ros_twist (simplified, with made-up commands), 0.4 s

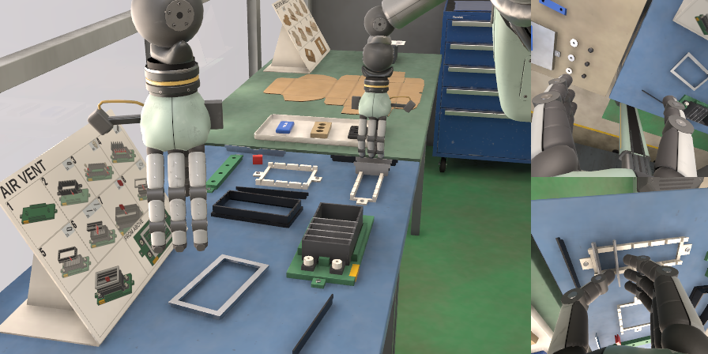R 375 -544 71, 0 15 -99, 0 99 15, 12, tips 0 -16 145, 23 14 147, 0 14 147, -23 14 147. L 478 390 326, -1 1 -100, 34 -94 -1, 126, tips 0 76 145, 23 -74 147, 0 -74 147, -23 -74 147. Base. Camera 166 1087 679, 26 -88 -38, -96 -28 -2

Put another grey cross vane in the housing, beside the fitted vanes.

right_twist: {linear: {x: -0.001, y: 0.001, z: -0.016}, angular: {x: 0.00, y: 0.00, z: 0.01}}
right_gripper: {position: 0.013}
right_thumb: {thumb_x: 0.000, thumb_y: 0.000, thumb_z: 0.000}
right_index: {index_x: 0.000, index_y: 0.000, index_z: 0.000}
right_middle: {middle_x: 0.000, middle_y: 0.000, middle_z: 0.000}
right_ring: {ring_x: 0.000, ring_y: 0.000, ring_z: 0.000}
left_twist: {linear: {x: 0.000, y: 0.000, z: 0.000}, angular: {x: 0.00, y: 0.00, z: 0.00}}
left_gripper: {position: 0.126}
left_thumb: {thumb_x: 0.000, thumb_y: 0.000, thumb_z: 0.000}
left_index: {index_x: 0.000, index_y: 0.000, index_z: 0.000}
left_middle: {middle_x: 0.000, middle_y: 0.000, middle_z: 0.000}
left_ring: {ring_x: 0.000, ring_y: 0.000, ring_z: 0.000}
cmd_vel: {linear: {x: 0.000, y: 0.000}, angular: {z: 0.000}}
